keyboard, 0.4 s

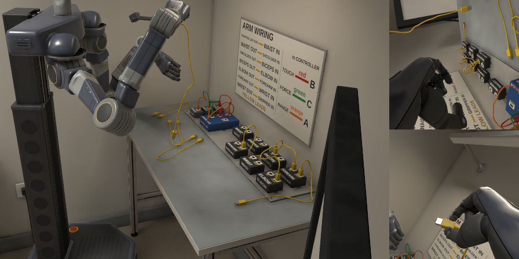R -58 276 1406, 9 64 77, 15 -77 62, 3, tips 15 33 124, 16 59 125, 6 45 63, -10 43 56, -22 42 51. L -40 585 1745, 85 53 4, -5 1 100, 24, tips 17 -20 106, 17 -74 107, 6 -44 74, -10 -40 66, -21 -39 60. Base. Camera 1637, 1 43 90, 100 -3 0

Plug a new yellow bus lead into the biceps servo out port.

R> w2 x3 L> w2 B -4 -28 4.0
